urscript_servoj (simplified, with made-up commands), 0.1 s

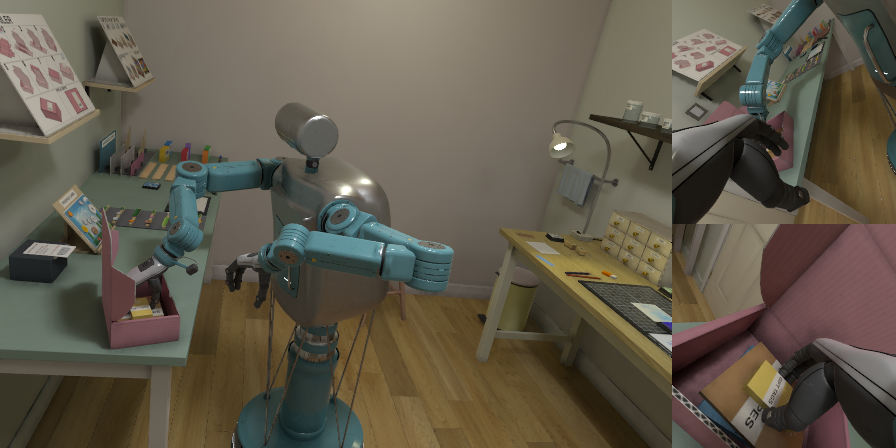R joints 100 -1 -103 81 50 -77 86, 566 63 842, 3 -9 -100, 100 7 2, 43, tips 14 14 124, 21 72 125, 4 72 125. L joints 61 103 -46 136 125 -49 -38, 354 270 974, 6 -13 -99, -43 89 -14, 61, tips 15 -9 124, 21 -84 126, 4 -84 125. Torso joints 219. Base. Camera 721 1292 1570, -46 -82 -34, -89 43 16
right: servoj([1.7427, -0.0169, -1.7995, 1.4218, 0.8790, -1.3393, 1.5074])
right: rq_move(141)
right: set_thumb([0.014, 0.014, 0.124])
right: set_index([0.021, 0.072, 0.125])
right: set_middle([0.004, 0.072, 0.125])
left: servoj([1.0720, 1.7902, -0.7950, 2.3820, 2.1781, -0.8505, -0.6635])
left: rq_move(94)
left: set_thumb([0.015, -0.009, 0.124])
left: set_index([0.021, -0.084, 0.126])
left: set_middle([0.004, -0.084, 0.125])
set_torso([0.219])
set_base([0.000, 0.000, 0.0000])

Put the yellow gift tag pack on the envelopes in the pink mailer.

right: servoj([1.7376, -0.0168, -1.8022, 1.4206, 0.8746, -1.3365, 1.5100])
right: rq_move(145)
right: set_thumb([0.014, 0.013, 0.124])
right: set_index([0.021, 0.073, 0.125])
right: set_middle([0.004, 0.073, 0.125])
left: servoj([1.0718, 1.7894, -0.7952, 2.3811, 2.1781, -0.8508, -0.6638])
left: rq_move(93)
left: set_thumb([0.016, -0.009, 0.124])
left: set_middle([0.004, -0.085, 0.125])
set_base([0.000, 0.000, 0.0001])
